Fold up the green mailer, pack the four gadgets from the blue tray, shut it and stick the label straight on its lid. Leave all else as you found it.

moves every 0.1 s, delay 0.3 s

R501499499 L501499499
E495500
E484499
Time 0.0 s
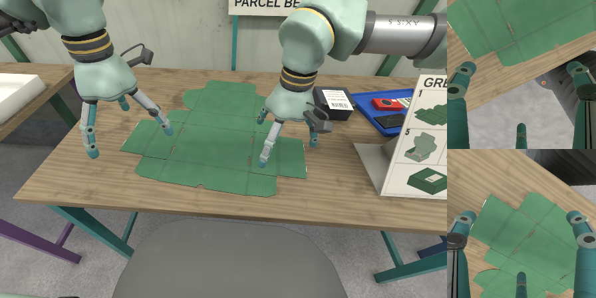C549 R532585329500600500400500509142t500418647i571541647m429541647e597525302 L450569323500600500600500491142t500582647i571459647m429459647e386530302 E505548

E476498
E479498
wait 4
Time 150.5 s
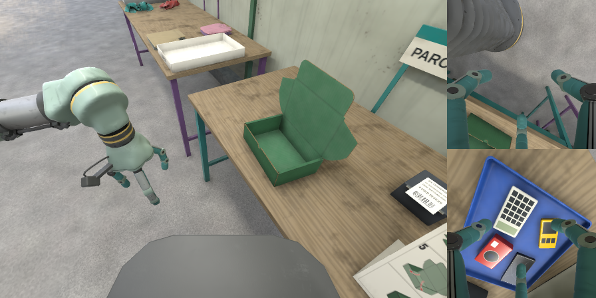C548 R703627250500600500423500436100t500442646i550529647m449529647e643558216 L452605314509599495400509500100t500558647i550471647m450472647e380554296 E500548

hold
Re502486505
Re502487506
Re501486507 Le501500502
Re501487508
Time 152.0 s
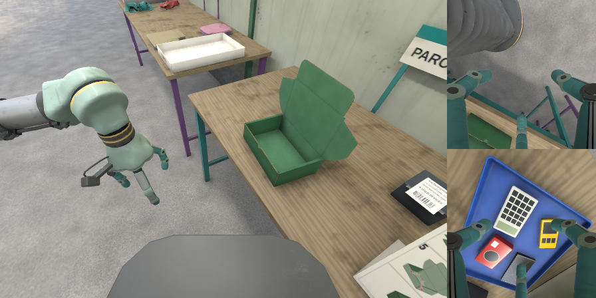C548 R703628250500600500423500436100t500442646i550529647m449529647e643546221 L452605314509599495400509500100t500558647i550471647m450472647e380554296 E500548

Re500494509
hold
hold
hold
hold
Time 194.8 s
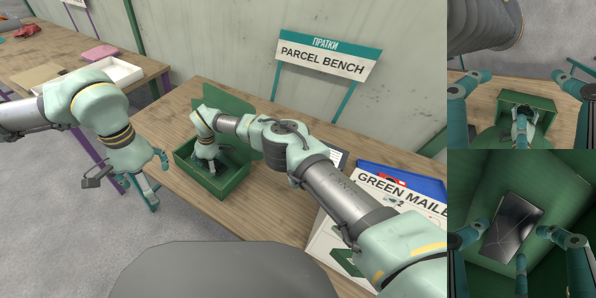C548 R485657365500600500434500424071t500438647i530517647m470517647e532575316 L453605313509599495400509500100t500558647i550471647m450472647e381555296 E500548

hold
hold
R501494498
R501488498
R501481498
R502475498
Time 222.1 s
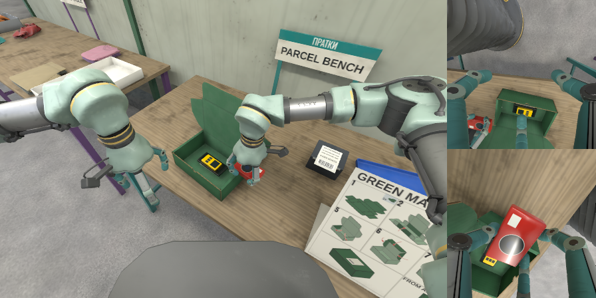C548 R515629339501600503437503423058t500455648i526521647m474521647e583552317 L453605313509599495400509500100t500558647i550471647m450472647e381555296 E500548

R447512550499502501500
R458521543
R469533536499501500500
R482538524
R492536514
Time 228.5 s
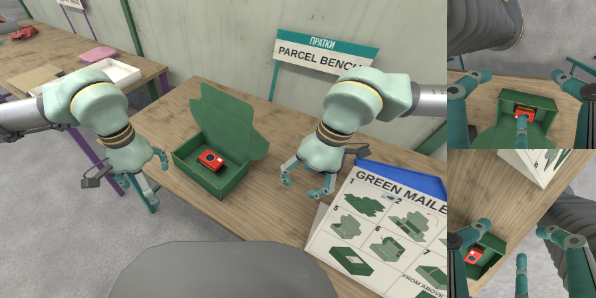C548 R548605313491599495450491414069t500440647i529517647m471517647e618540294 L452605313509599495400509500100t500558647i550471647m450472647e379555295 E500548

B509552452
B511558446
B513562441
B514566438
B514569435
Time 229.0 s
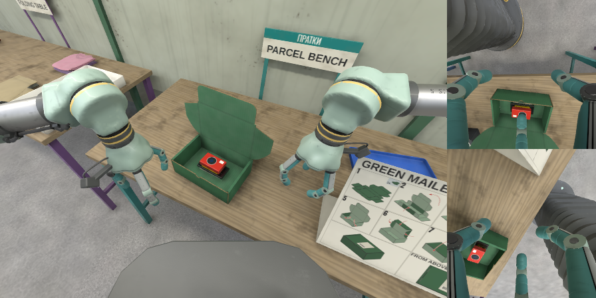C548 R548604314491599495450491414069t500440647i529517647m471517647e620540295 L452605313509599495400509500100t500558647i550471647m450472647e381555293 E500548

B514571434
B514572434
B514571435
B514568436
B513565439
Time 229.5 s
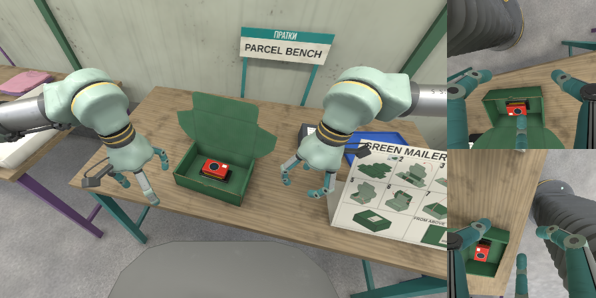C548 R548605314491599495450491414069t500440647i529517647m471517647e619540293 L452605313509599495400509500100t500558647i550471647m450472647e380555296 E500548

B512561443
B510556448
B509549454
B507542461
B506534468
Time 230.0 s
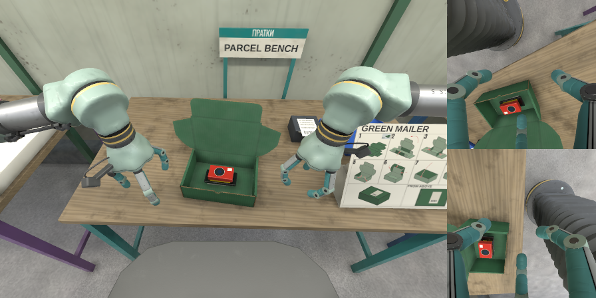C548 R548605314491599495450491414069t500440647i529517647m471517647e621540295 L453605313510599495400510500100t500558647i550471647m450472647e383555293 E500548

B504525476
B503516484
B501508493
hold
hold
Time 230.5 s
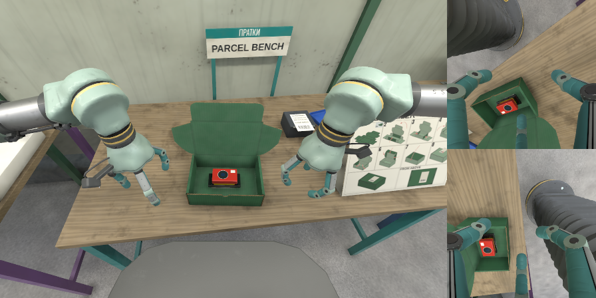C548 R549604313491599495450491414069t500440647i529517647m471517647e621540293 L453605313510599495400510500100t500558647i550471647m450472647e382555295 E500548

hold
hold
hold
hold
R500503499e499505501 L500503499e501505501
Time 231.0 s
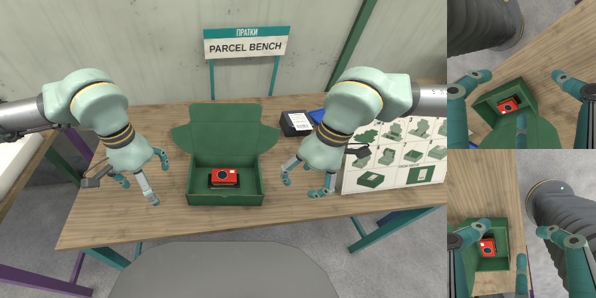C548 R548605313491599495450491414069t500440647i529517647m471517647e619540293 L452605313509599495400509500100t500558647i550471647m450472647e380555296 E500548

R500511498e499513501 L500511498e501512501
R501521498e499523501 L501521498e501523501
R500530498e499530501 L500530498e501530500
R500535499e499535502 L500535499e500534501
R500534500e499534502 L500534499e500534501
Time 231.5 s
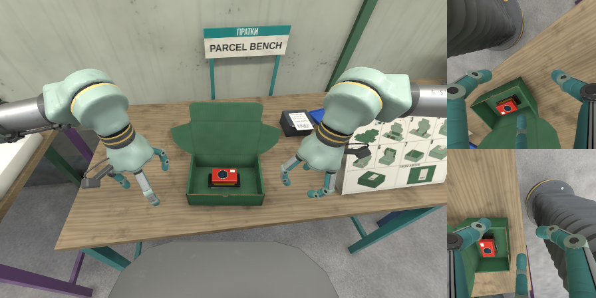C548 R548605313491599495450491414069t500440647i529517647m471517647e619540293 L453605313509599495400509500100t500558647i550471647m450472647e380555296 E500548

R500531499e499532501 L500531499e501532500
R500524499e499527501 L500524499e501527501
R500516499e499520500 L500516499e501520501
L500507499
hold
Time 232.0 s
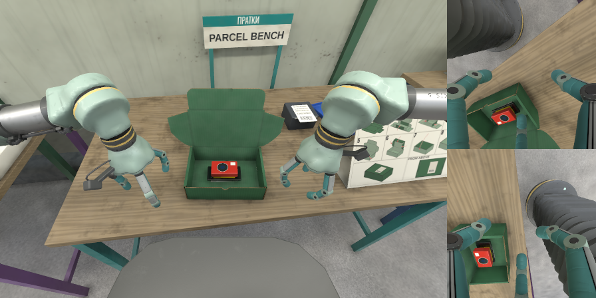C548 R548606313491599495450491414069t500440647i529517647m471517647e619540293 L452607313509599495400509500100t500558647i550471647m450472647e380555296 E500548

hold
L500499499
hold
hold
R502498524504499506500t500509500i508504500m492504500 L499499515504510496500t500492500i495503500m505502500
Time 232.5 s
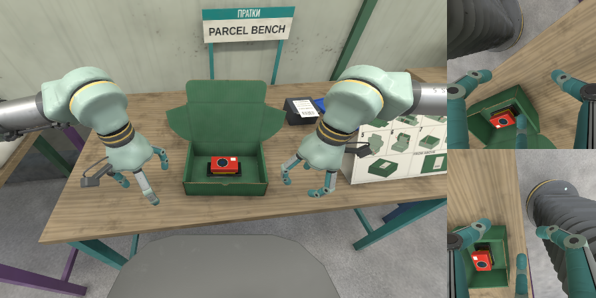C548 R548604313491599495450491414069t500440647i529517647m471517647e619539293 L452604313509599495400509500100t500558647i550471647m450472647e380555296 E500548

R504497549508499512500t500515500 L499498531508521492500t500486500i490506500m510505500
R506496572512498517500t500514500 L498497546511529489500i490506500m510506500
R507497581514498519500t500499500i501500499m499501499 L498497552513533488500i491505500m509505500
R507497584515498520500t500504500i501501500m499501500 L498497554515534489500t500496500i496502500m504502500
R508497583515498520500i501501500 L497497554517534489500t500498500i497501500m503501500
R507496577514499518500 L497497554518534490500t500494499i493504499m507504499
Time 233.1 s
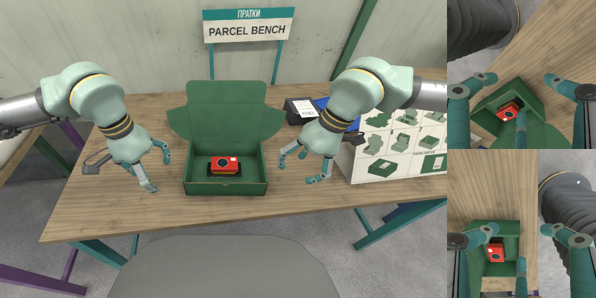C548 R548604325482598500452491413070t500453647i536521647m464521647e621542291 L452604320515599499402515516080t500547647i542476647m458476647e379555295 E500548

R507497567513499516500 L497497554520533490500t500498500i497502500m503502500
R504497546509500511500 L497497554521533491500t500501500i501500500m499500500
R502498526 L497497554522532492500
L497497553522532493500i502499500m498499500
L498497549522529494500
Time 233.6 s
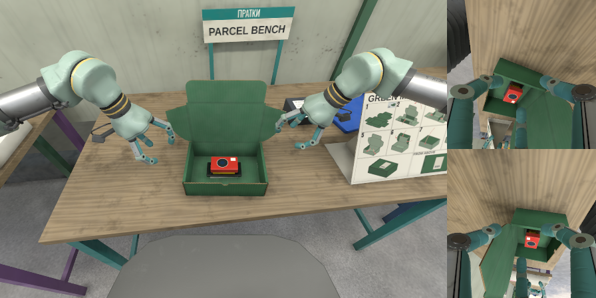C548 R550603358457588517456496410069t500457647i537521647m463521647e621550292 L452603343532594510425519563065t500541646i535480647m465480646e378557294 E500548

L498497536517521495500
hold
hold
hold
hold
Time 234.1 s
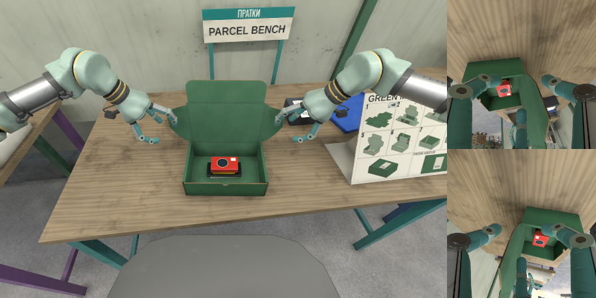C548 R551602362454586520456497410069t500457647i537521647m463521647e620552293 L452602362546587519455504589069t500543646i537479647m463479647e381560296 E500548

hold
hold
hold
R499499499
R498499499
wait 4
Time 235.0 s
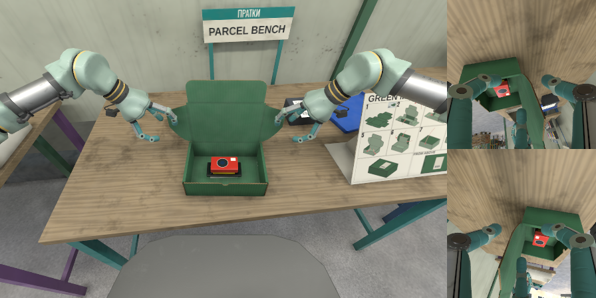C548 R551602362454586520456497410069t500457647i537521647m463521647e620552293 L452602363547586520457503590069t500543646i537479647m463479647e381560296 E500548

R490498500500501500500 L511498499
R480498500500502500500e490498511 L521498500500498500500
R472498501500504500500e485497515 L529498500500497500500
R470498500500506500500 L530498500500494500500
R475498499500511500500 L525498499500489500500
R480498497501517500500 L520498497500483500500
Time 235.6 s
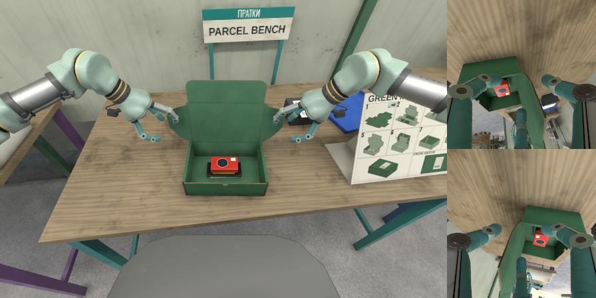C548 R549602363454586520455497411069t500457647i537521647m463521647e619552294 L453602363547586520457503590069t500543646i537479647m463479647e382560297 E500548

R486498496501521500500 L514498496500478500500
R488498495501524500500 L512498495500476500500
R489499493500526501500 L511499493500474500500
R488499491499528501500 L511500490499473500500
R487500489499529501500 L512500488499471499500
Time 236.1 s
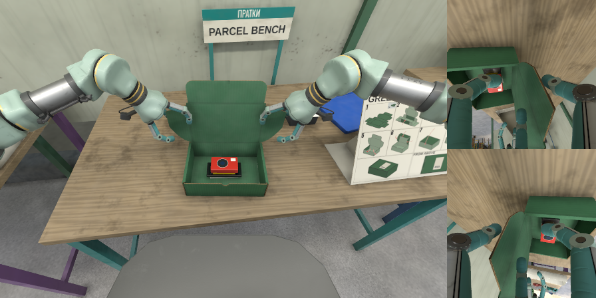C548 R539603363458586528442497419069t500457647i537521647m463521647e615551297 L463603363543586526444503583069t500543646i537479647m463479647e386561300 E500548

R486500487498529501500 L514500487498471499500
R484500486497529502500 L516500486498471498500
R482500486496528502500m498500500 L518500485497472498500
R479500485494524503500m497500500e476496518 L520500485495476498500t500498500
R478500486493519504500m496499500 L521500485493481496500
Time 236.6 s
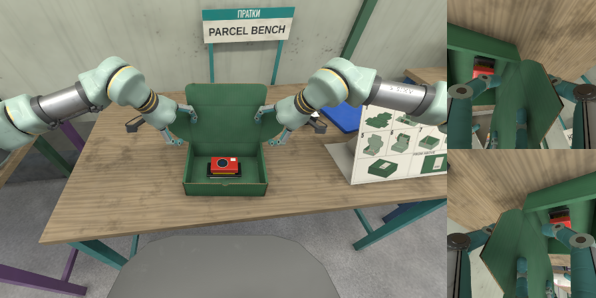C548 R535603360469586540417497444069t500457647i537521647m465522647e613550299 L467603361531587539418504558070t500544646i537479647m463479646e388562302 E500548

R480497487494510509500 L519498486494490490500t500497500m498500500
R483495489497501515500m496500500 L516496488496498484500t500496500m499500500
R483494491499496518500t500505499 L516494490498504482500t500495500e491522490
R482494493500495517500t500503499i498499499m500500499 L518494492500506483500t500494500e493520491
R479495495501495514500t500506499i494496499m507497499 L521494495501506487500t500493500
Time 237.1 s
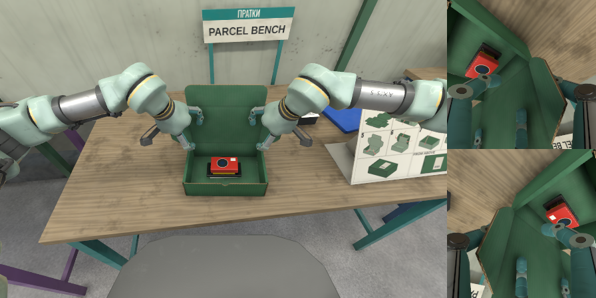C548 R529603356478588542405490471071t500454647i537521647m464521647e607549304 L473603356523588542405510531072t500546647i537479647m463479646e395562307 E500548

R476496497502495511500t500509499i490494498m512494498 L524496498502505489500t500493499
R474496501505494510500t500511499i489494498m513493498 L525496501504506491500t500493499
R475497502506493509500t500503500i506503501m495503501 L525497502506507491500
R481497502506494506500t500502500 L518497502
L511498501504504496500
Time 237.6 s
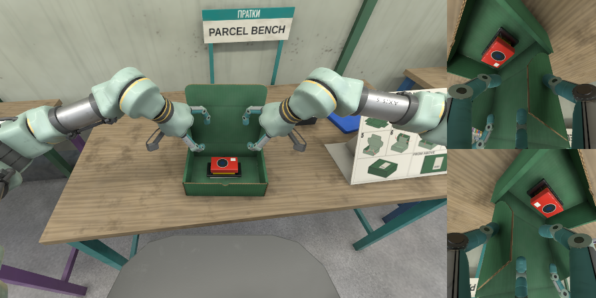C548 R522601354460582540410472467063t500454647i532518646m467518646e610556302 L481602354541582540411528535071t500545647i537479647m463479646e393569304 E500548

L505498500
R498499500501499501500
Lt500498499
R499499499 Lt500499499
hold
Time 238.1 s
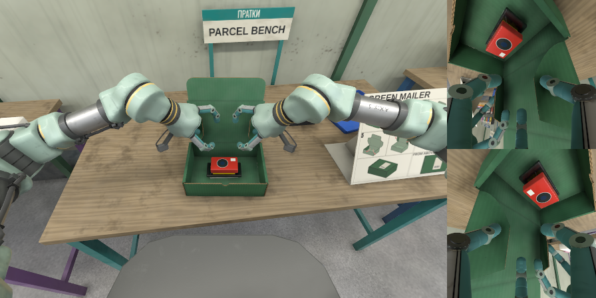C548 R515601354451576542414467460069t500456647i536521647m463521647e609560303 L487601355549577541415533542068t500541647i537479647m463479646e395573305 E500548

R501499497t500506500i495498500m505498500 L498499497t500501500
R508499490499501499500t500512500i489494500m511494500 L491499490499499500500
R516499482498501498500t500512500i489494500 L482500482498498501500t500501501
R523499474497502498500t500513500i489494500m511494500 L476500475497498502500
R528499469497502498500t500505499i498499499m502499499e525494479 L472499470t500501501
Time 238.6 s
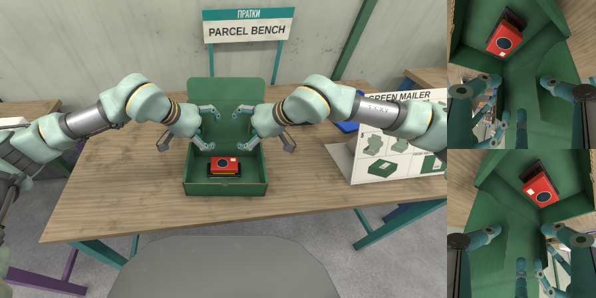C548 R515601354451576542415467460068t500457647i536521647m464521647e609560303 L487601355550576541415533542068t500541646i537479647m463479646e395573305 E500548

R532498466t500505498i494496497m506496498e528495474 L468498467498499502500
R537495466t500505498i492495497m507496497e534492467 L463495466
R545488472t500506499m508496498 L454488473
R547478482500498498500t500505499i494497499m506497499 L449481482501502501500
R529464497502490493500t500500501i501501502m499501502 L456478495505511506500
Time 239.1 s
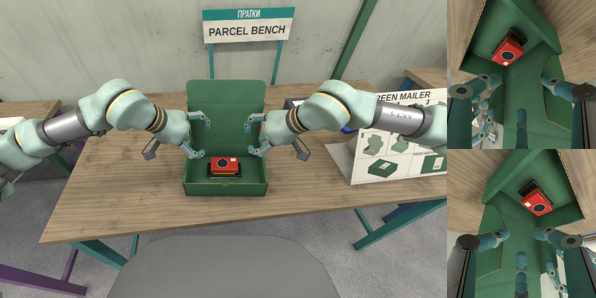C548 R523601346453578541413468463040t500471646i524514646m475514646e616559297 L479601346548578540414532540070t500543647i537479647m463479646e387572299 E500548

R504453509503482486500t500503500i497498500m503498500 L468479506510521512500
R482446519504475482500t500511496i487492494m513492494 L479481513513529517500
R471444524503472479500t500501500i498499500m502499500 L483482517515532519500
R467444527503469479500t500496502i507504503m494503503 L485482517515533519500
R466444527502468479500 L486482516516534519500
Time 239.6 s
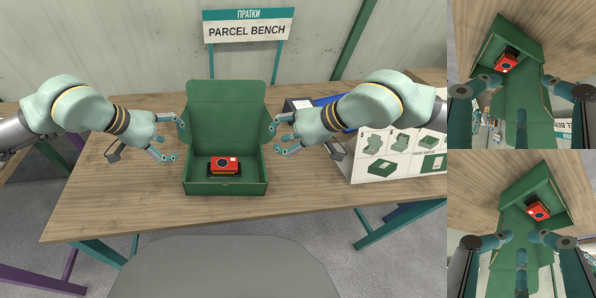C548 R536594340454579540413471459027t500476645i518510645m482511645e625552287 L463596340547579540415529544069t500543647i537479647m463479646e374566288 E500548

R466447528502467480500 L487482515516535518500e503476506
R466452528501467482500 L487482514515535518500
R467460529500467484500 L487482515515536518500
R468467529499467485500 L487482516514536518500
R469475530498467486500 L487482516514536518500
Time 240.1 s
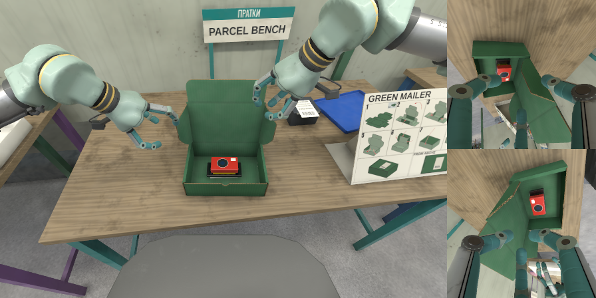C548 R525572350465590526434496425028t500477646i519511646m481511646e607532302 L457589347543583536441496581069t500543647i537479647m463479646e374557289 E500548

R470483530497467488500 L487482516514536517500
R471494530495467489500 L487482515514536517500
R474502528495470491500 L488483514513534515500
R481504520496478494500 L492488510509525511500
hold
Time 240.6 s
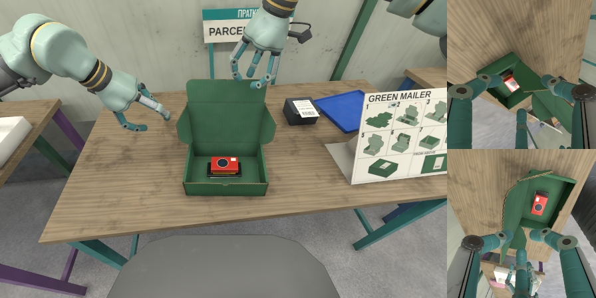C548 R513560362476597511471504404030t500477646i520511646m480511646e581517311 L452583353540586532488470595069t500543647i537479647m463479646e376549290 E500548

L500496501502506503500
L502497499
hold
hold
hold
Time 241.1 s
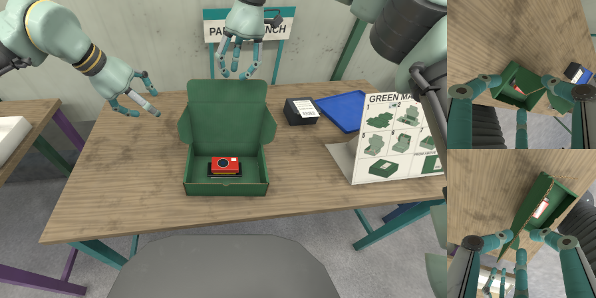C548 R507561369483599500499499400030t500477646i520511646m480511646e561515314 L448579357538588530522461589069t500543647i537479647m463479646e378544292 E500548

hold
R501500498
R502500497 L502498499
hold
hold
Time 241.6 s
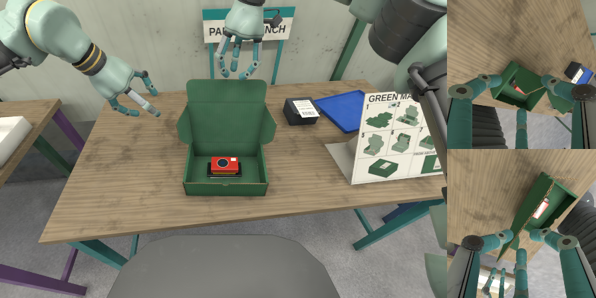C548 R506561369483599500499500400030t500477646i520511646m480511646e560516314 L448579357537588530522460589069t500543647i537479647m463479646e377544292 E500548

hold
hold
R501502499t500504500i496498500m504498500 L501499499
R501504499
R500507500t500504500i496498500m504498500
R500508500t500504500i496498500m504498500
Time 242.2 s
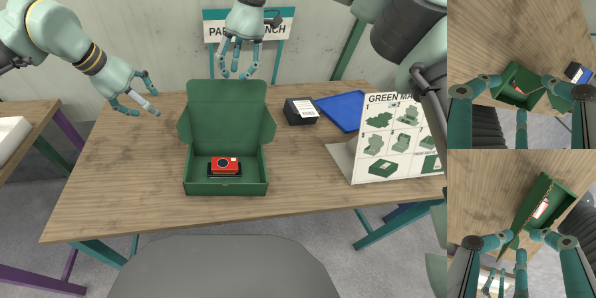C548 R506561369483599500499500400030t500477646i520511646m480511646e561516314 L448579357537588530522460589069t500543647i537479647m463479646e377544292 E500548

R500508500t500504500i496498500m504498500
R500508499t500504500i496498500m504498500
R500508499t500504500i496498500m504497500
R500508499t500504500i496497500m504497500
R500508500t500504500i496497500m504497500
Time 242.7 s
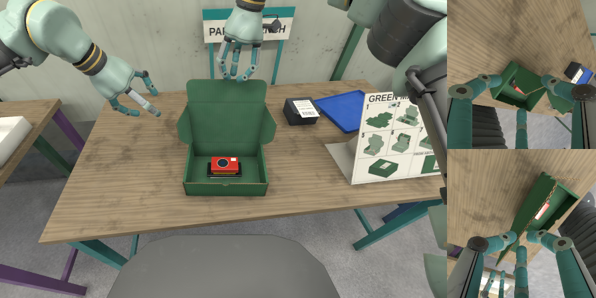C548 R506563369483599500499500400018t500483646i515509647m485509647e561517315 L448579357537588530522460589069t500543647i537479647m463479646e378544292 E500548

R500507500t500504500i496497500m505498500
R500506499t500499500i495497500m501500500
R501503498501500500500t500499500i495497500m499500500
R501502493508501500500t500504498i496497497m504497497
R501500488516502500500t500512494i488493491m514491491
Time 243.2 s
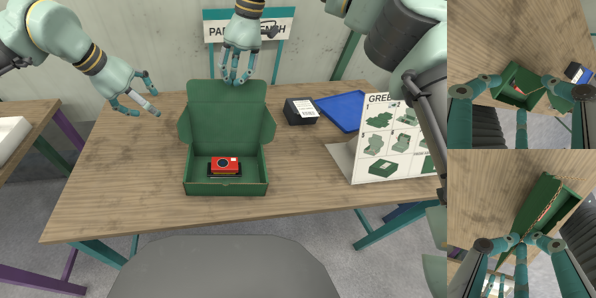C548 R506567370483599500499500400005t500489647i509505647m492505647e561519316 L448579357537588530522460589069t500543647i537479647m463479646e378544292 E500548

R501500484522502500500t500519490i481488484m522487484
R501500481526502500500t500520489i479487483m523486483
R501502481526502501500t500519489
R501503482527502501500
R500504483527502501500
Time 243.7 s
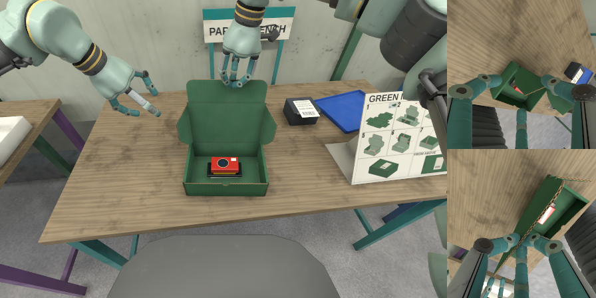C548 R506569368484598512498512401000t500489646i505504646m494504646e569519315 L448579357537588530522460589069t500543647i537479647m463479646e378544292 E500548

R500506483527502501500
R500508483527502500500
R500510483526502500500
R500512483523502500500m522487483
R500515483518502501500
